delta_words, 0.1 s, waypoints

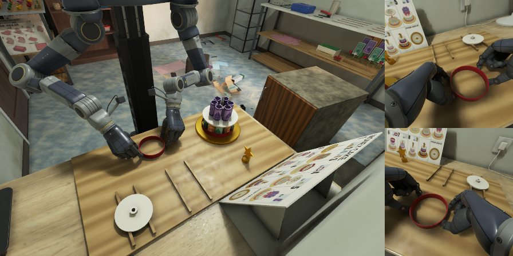R -184 577 468, 42 88 21, 52 -4 -86, 20, tips 14 23 124, 15 71 125, 6 44 74, -10 40 66, -21 39 60. L -88 577 524, -38 89 -27, -52 4 85, 20, tips 14 -22 125, 15 -72 125, 7 -43 74, -10 -40 66, -21 -39 59. Base. Camera 607, 3 69 73, 100 -5 0

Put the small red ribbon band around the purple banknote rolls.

R right 15 up 40 away 8 ccw 1 close 1t501500500i500500500m500500500r500499499l500500500 L right 12 up 40 away 6 tipaway 0t502500500i500500500m500500500r500500500l500500500 B500499500
